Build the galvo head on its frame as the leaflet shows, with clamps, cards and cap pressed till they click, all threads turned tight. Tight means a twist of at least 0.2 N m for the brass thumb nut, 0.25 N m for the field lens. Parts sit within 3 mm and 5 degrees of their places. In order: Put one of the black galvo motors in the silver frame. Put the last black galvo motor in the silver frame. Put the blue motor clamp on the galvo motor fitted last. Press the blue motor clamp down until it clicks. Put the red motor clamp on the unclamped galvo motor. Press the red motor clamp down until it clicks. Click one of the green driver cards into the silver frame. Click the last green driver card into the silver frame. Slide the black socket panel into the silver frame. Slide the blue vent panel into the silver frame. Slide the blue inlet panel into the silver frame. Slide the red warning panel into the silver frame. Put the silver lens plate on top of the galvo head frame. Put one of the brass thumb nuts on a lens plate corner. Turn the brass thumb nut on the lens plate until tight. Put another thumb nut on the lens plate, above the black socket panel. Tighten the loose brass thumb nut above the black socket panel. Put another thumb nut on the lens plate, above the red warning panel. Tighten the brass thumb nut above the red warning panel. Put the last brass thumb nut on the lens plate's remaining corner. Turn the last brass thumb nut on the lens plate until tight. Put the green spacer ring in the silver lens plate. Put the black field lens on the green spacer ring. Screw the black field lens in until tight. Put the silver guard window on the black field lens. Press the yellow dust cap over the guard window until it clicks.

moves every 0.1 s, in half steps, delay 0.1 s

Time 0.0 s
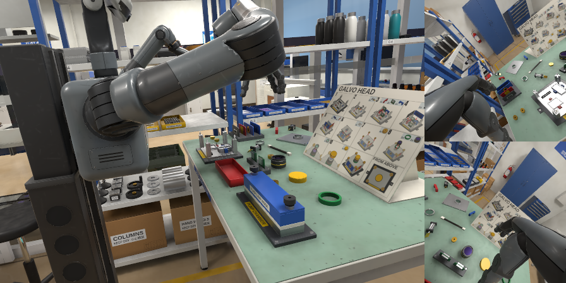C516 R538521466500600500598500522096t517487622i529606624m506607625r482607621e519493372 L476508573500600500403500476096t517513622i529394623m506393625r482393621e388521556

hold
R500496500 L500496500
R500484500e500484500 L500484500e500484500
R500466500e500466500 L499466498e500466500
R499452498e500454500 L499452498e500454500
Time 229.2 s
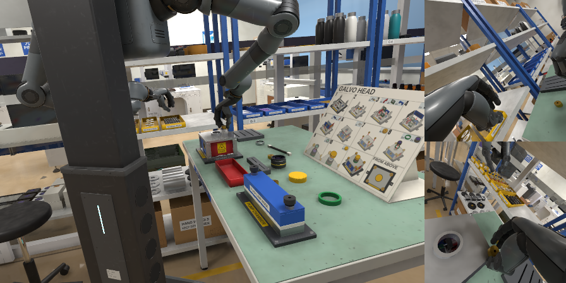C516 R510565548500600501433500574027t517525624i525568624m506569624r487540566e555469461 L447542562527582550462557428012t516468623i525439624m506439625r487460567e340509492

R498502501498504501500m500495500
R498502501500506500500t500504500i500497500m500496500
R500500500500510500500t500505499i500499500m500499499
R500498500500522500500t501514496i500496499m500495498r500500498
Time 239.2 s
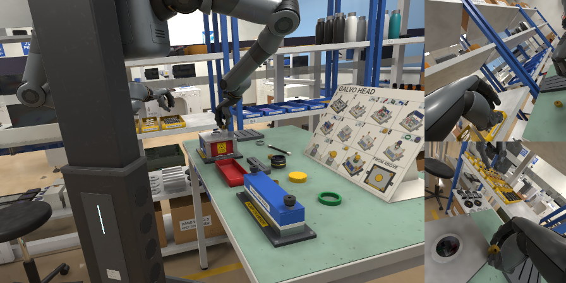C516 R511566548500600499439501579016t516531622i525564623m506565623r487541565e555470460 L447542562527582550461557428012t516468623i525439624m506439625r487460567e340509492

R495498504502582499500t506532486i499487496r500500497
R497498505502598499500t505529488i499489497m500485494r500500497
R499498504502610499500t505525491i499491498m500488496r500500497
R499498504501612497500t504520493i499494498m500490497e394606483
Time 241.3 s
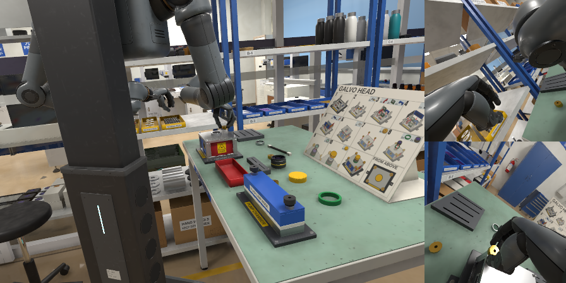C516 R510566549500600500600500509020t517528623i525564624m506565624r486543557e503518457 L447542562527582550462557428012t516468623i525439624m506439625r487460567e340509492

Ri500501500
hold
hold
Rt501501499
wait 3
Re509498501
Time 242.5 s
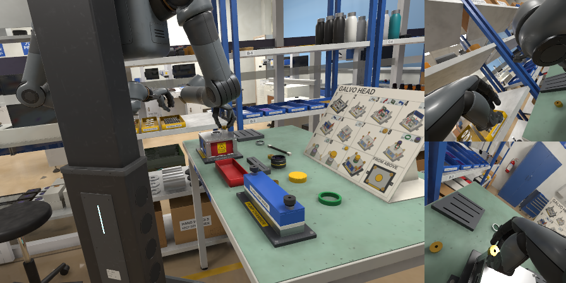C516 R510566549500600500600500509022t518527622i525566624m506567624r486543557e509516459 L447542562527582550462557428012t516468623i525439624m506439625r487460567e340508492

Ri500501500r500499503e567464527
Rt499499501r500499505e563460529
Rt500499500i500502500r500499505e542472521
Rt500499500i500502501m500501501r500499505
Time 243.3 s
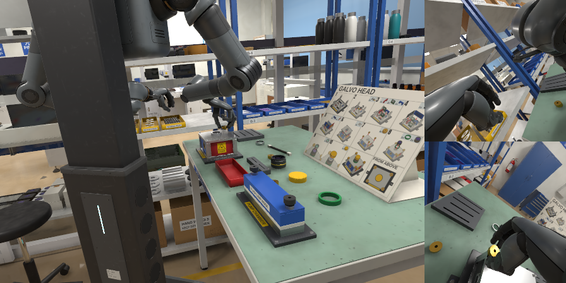C516 R510566549500600500600500509027t517525623i526569625m506569625r487540566e525507466 L447542562527582550462557428012t516468623i525439624m506439625r487460567e340508492

R500500500500492500500
R500500500500480500500
R500498500500464500500
R500500500500436500500e556460472
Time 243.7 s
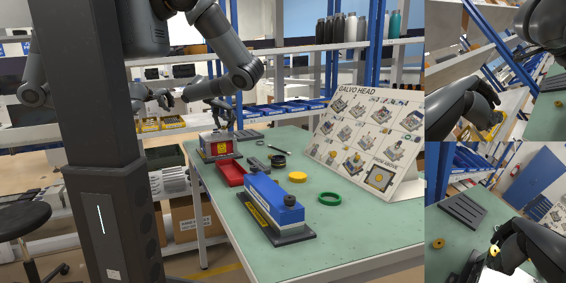C516 R510566549500600500598500520027t517525623i526569625m506569625r487541566e527507464 L447542562527582550462557428012t516468623i525439624m506439625r487460567e340508492

R499500498501412502500
R499500498501398502500e579424459
R499500496501394502500
R499500498501392502500
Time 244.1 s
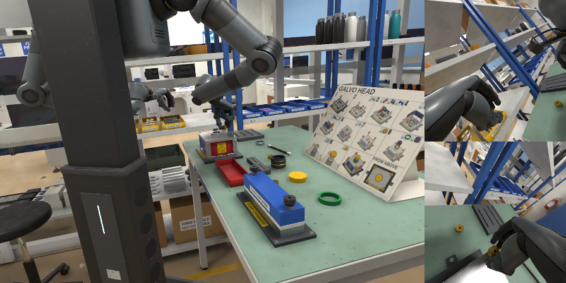C516 R510566549500600500573500568027t517525623i526569625m506569625r487541566e540495458 L447542562527582550462557428012t516468623i525439624m506439625r487460567e340508492

R499500498501390502500e555410489
R499498498501392502500
R499498498501394502500
R500500500501408502500
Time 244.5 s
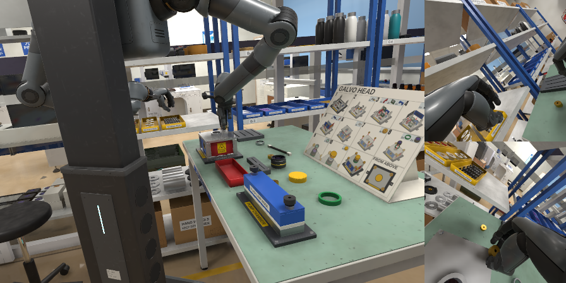C516 R510566548501600499502501600027t517525623i526569625m506569625r487541566e552477455 L447542562527582550462557428012t516468623i525439624m506439625r487460567e340508492

R503498501501422502500
R503498501501432502500
R503498501501444502500
R504498501500460500500
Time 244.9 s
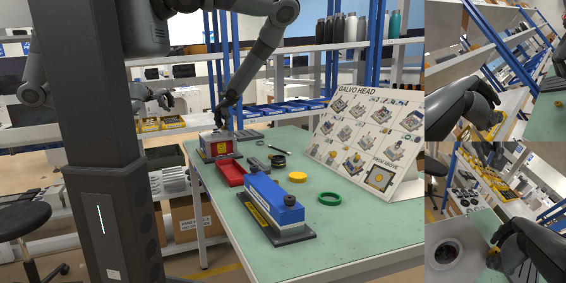C516 R510566548500600500444500583027t517525623i526569625m506569625r487541566e556461468 L447542562527582550462557428012t516468623i525439624m506439625r487460567e340508492

R504498501498480501500
R502500499498494501500
hold
hold
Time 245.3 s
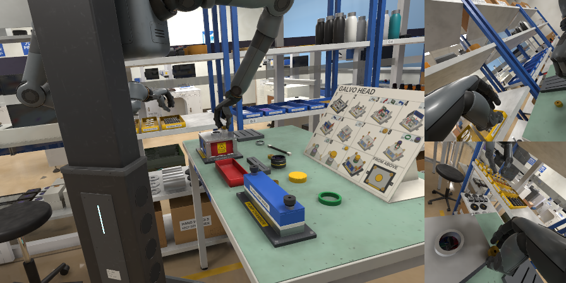C516 R510565548500600500430500571027t517525623i526569625m506569625r487541566e555452479 L447542562527582550462557427012t516468623i525439624m506439625r487460567e340508492

R500498500500502500500t500503500i500496500m500496500
R499500503500506500500t500506499i500496499m500496499
R499500503500506500500t502523493i499488496m500489495r500500498
R499500498500508500500t500505499i500497499m500497499r500499500
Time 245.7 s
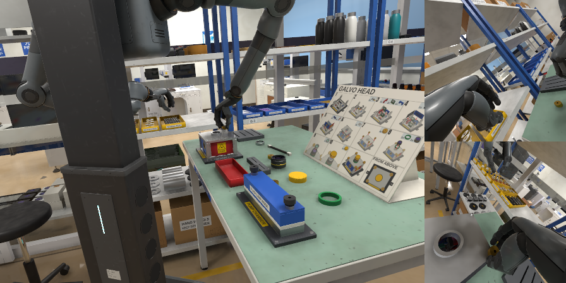C516 R510565548500600500431500573022t517527623i525566625m506566625r487541566e555453478 L447542562527582550462557428012t516468623i525439624m506439625r487460567e340508492

R496498501500522500500t502516495i499493498m500492497r500500498
R496498501500536500500t503528489i499487496m500486495r500500497
R496500501500554500500t505534485i499485495m500484493e497578415
R496498501500568500500t504532487m500486494r500500497
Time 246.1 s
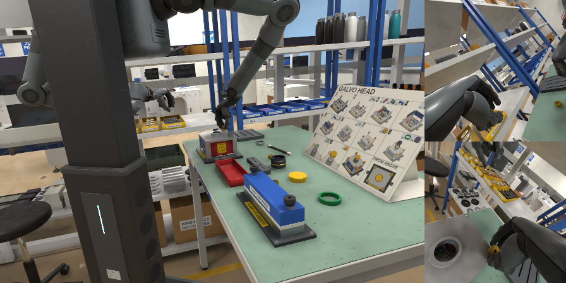C516 R510566548500600499447501585016t516530623i525562623m506563624r487541564e556460469 L447542562527582550461557428012t516468623i525439624m506439625r487460567e340508492

R496498501502580499500t504527490i499489497m500488495r500500497
R499500503502594499500t504523492i499491497m500490496e465590442
R499498503502606499500t504517494i500494498m500492497r500500497
R499498504501612497500t503512497i500496499m500495498e446592489
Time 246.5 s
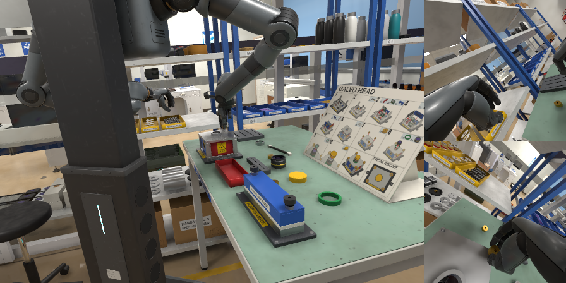C516 R510566548499600500506500600016t516530623i525562624m506563624r487541560e552478454 L447542562527582550462557428012t516468623i525439624m506439625r487460567e340508492

R501500504499612498500t502508498i500497499m500496499r500501497
R501500504500612500500t501505499i500498500m500497499
R501500502500612500500t500504499i500499500m500498500r500501499e418584538
R501498502499610498500r500501500
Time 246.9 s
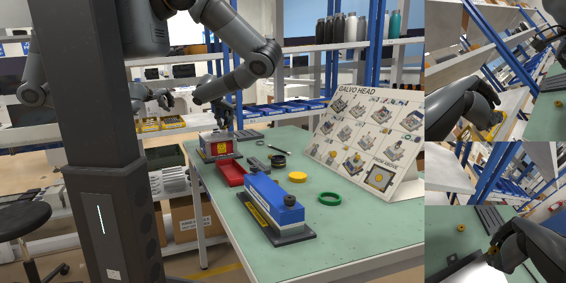C516 R510566549499600500577501564018t517529623i525563624m506564624r487541557e539497454 L447542562527582550462557428012t516468623i525439624m506439625r487460567e340508492

R501500502499600498500
R500500500499576498500m500498499e436538543
R499500498497548499500t501505499r500500501
R500500500497522499500
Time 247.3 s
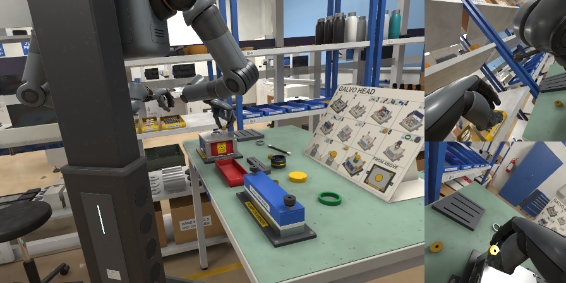C516 R510566549499600501600501505018t516529623i525563624m506564625r487542557e522510463 L447542562527582550462557427012t516468623i525439624m506439625r487460567e340508492

hold
Rt501505499
hold
Rt501504499m500498499
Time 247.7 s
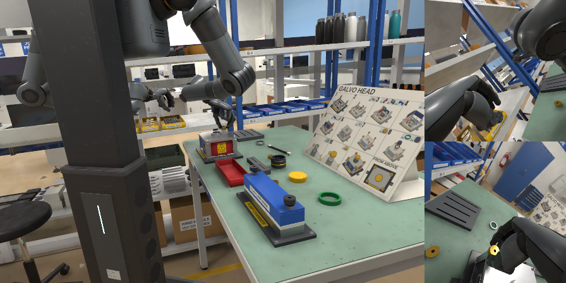C516 R510566549500600500600500499018t517529623i525563624m506564624r487542558e520511465 L447542562527582550462557428012t516468623i525439624m506439625r487460567e340508492

Rt500501500i500499500m500499500
Rt500499500i500501500m500501500
Rt500498500i500502500m500502500
Rt500498500i500503500m500503500
Rt500498500
Ri500502500m500502500
Ri500502500r500499504
Rm500501500r500499505
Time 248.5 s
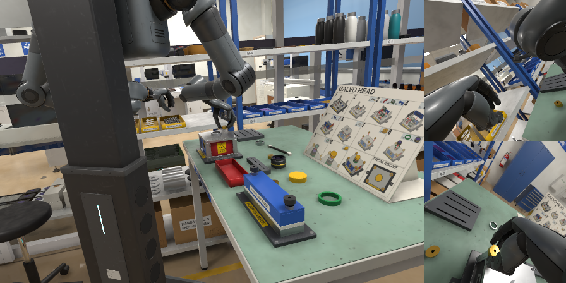C516 R510566549500600500600500499025t517526623i525567624m506568625r487542558e520511465 L447542562527582550462557428012t516468623i525439624m506439625r487460567e340508492

Rr500499506
Ri500501500r500499505
hold
hold
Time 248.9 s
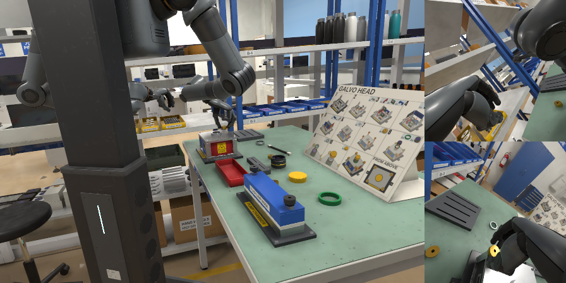C516 R510566549500600500600500499026t517525623i525568624m506568625r487541565e520511465 L447542562527582550462557428012t516468623i525439624m506439625r487460567e340508492

Re507496502
Re528482515
Re546468526
R500500500e551458530
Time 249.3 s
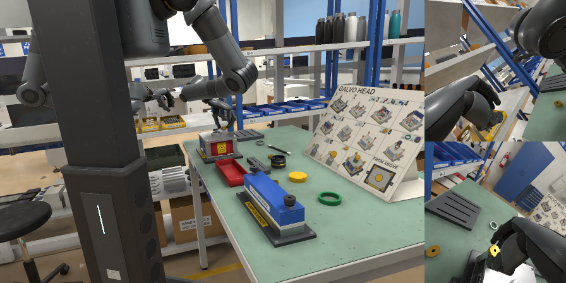C516 R510566549500600500600500499026t517525623i525569624m506568625r487540566e522509467 L447542562527582550462557428012t516468623i525439624m506439625r487460567e340508492

Re549454535
Re538462528
hold
hold
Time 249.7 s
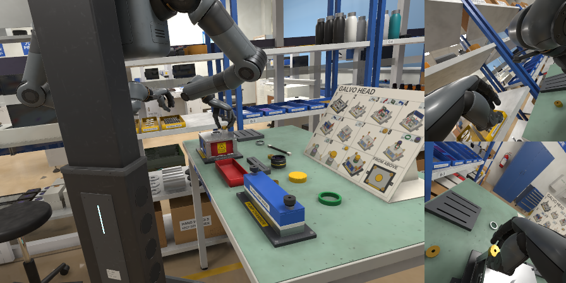C516 R510566549500600500600500499026t517525623i525569624m506568625r487540566e532500473 L447542562527582550462557428012t516468623i525439624m506439625r487460567e340508492

hold
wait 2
R502500499500498500500
R502498499500492500500
R500498500500478500500
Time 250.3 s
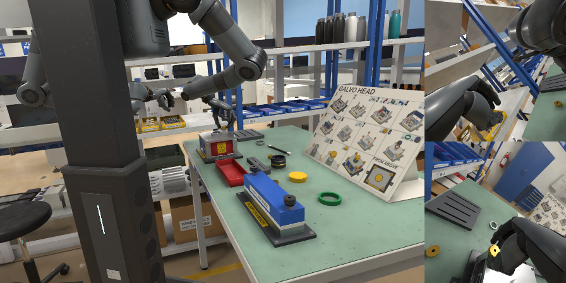C516 R510566549500600500600500499026t517525623i525569624m506568625r487540566e532500474 L447542562527582550462557428012t516468623i525439624m506439625r487460567e340508492

R500500500502458499500e532472488
R500500500502426499500
R499500498500400500500
R499500498501388502500e567420460
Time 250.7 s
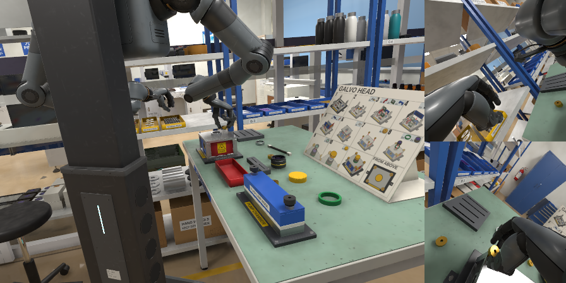C516 R510566549500600501597500523026t517525623i525569624m506568625r487540566e539494471 L447542562527582550462557428012t516468623i525439624m506439625r487460567e340508492

R499500498501382502500
R499498498501380502500
R497498497501382502500e540418479
R499500496501382502500
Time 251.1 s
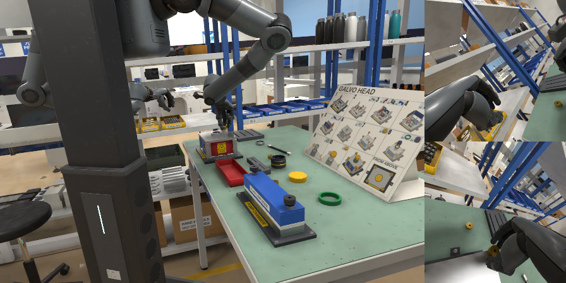C516 R510566549500600500539500592026t517525623i525569624m506568625r487540566e552478463 L447542562527582550462557428012t516468623i525439624m506439625r487460567e340508492

R501500497501384502500
R500500500501392502500
R501498502501400502500
R501498504501400502500
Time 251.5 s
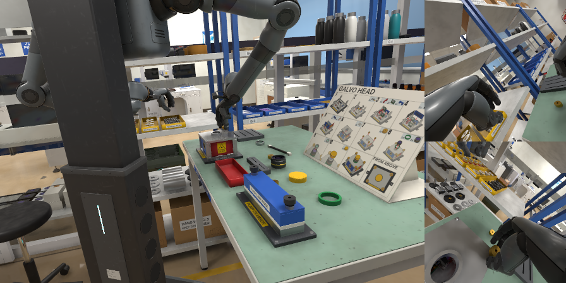C516 R510566548501600500457500590026t517525623i525569624m506568625r487540566e556462467 L447542562527582550462557428012t516468623i525439624m506439625r487460567e340509492

R506496505500392500500e468438621
R505496503499386498500
R504498501497382499500e455506591
R504500501498382501500e454524573
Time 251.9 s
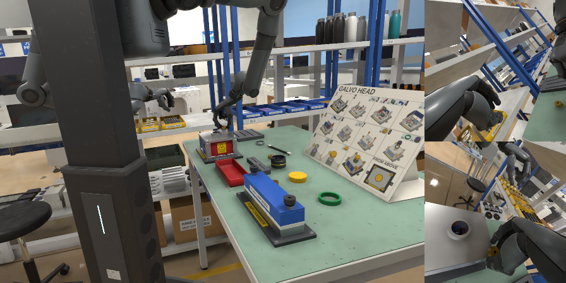C516 R510565548501600502406500534027t517525624i525569624m506568625r487540566e551450490 L447542562527582550462557428012t516468623i525439624m506439625r487460567e340508492

R504500501497382499500e450534568
R501498504497400499500
R499500503497428499500
R497500503499456498500
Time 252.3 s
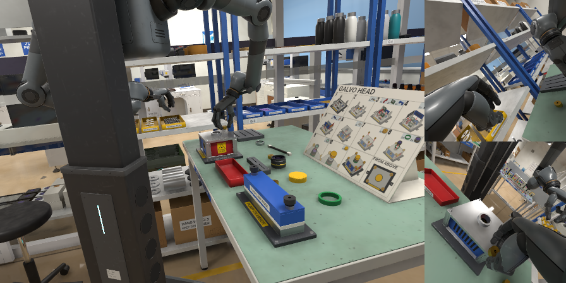C516 R511565548500600501411501454027t517525624i525569624m506568625r487540566e541455504 L447542562527582550462557428012t516468623i525439624m506439625r487460567e340508492

R498500501499480498500
hold
hold
R501500502
